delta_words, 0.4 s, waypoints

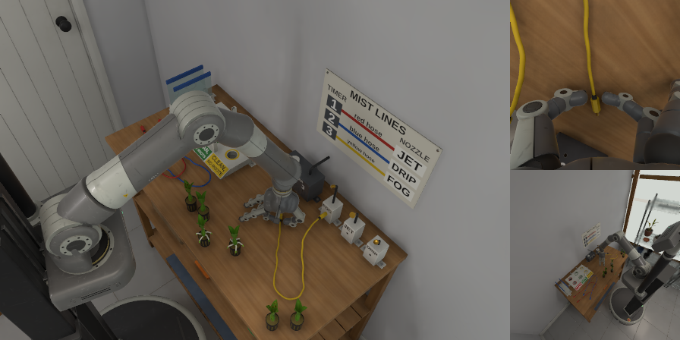R 86 1250 817, 0 100 0, -97 0 26, 22, tips 0 -24 158, 30 125 157, 0 21 160, -30 125 157. Camera 1258, 0 77 64, 100 0 0

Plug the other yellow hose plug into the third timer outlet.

R right 0 close 13t500507500i500500500m500492500r500500500
